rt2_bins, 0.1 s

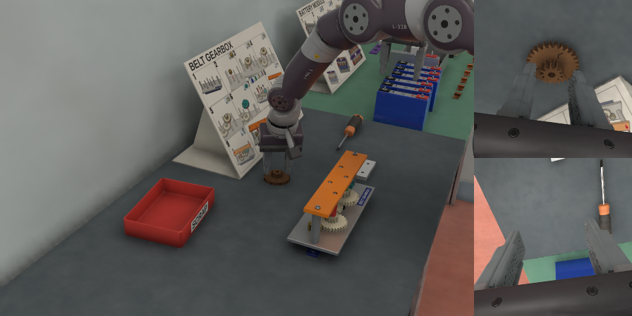R 354 -303 1080, 1 -1 -100, 100 -3 1, 70. L 559 -52 886, 15 -26 -95, 87 50 0, 39. Base. Camera 127 1055 1541, 38 -79 -47, -90 -45 2

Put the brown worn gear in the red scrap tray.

0 128 128 128 128 128 128 65 128 128 127 128 128 130 149 128 128 128
